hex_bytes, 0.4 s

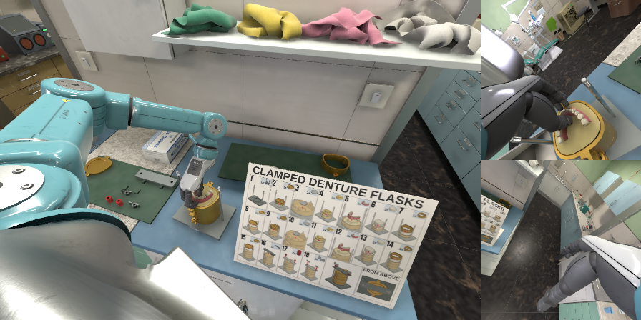R 505 93 -208, 0 100 0, 64 0 77, 96, tips 15 -12 123, 21 106 124, 4 106 125. L -132 511 367, -1 100 0, 39 0 92, 18, tips 15 -28 124, 24 -61 125, 7 -62 125. Base. Head 40 44. Camera 641, 0 70 72, 100 0 0

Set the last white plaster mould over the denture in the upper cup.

8008008008008008000008008008008008008008008008008017FF7B4800800800BEF7FF7F3800800800800800800800800800800800800
